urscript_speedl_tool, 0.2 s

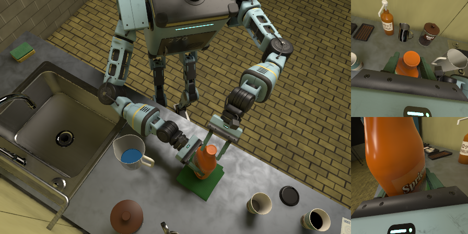R 211 1022 281, 78 10 -62, -62 -1 -78, 73. L 196 883 290, -42 57 -71, -85 1 52, 52. Camera 1138, 7 90 43, 100 -8 0

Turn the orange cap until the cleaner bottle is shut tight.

speedl(in_tool([0.000, 0.000, 0.000, 0.00, 0.00, 0.00]), a=5) # right
rq_move(108) # right
speedl(in_tool([0.001, 0.001, -0.002, 0.94, 0.01, -0.65]), a=5) # left
rq_move(133) # left
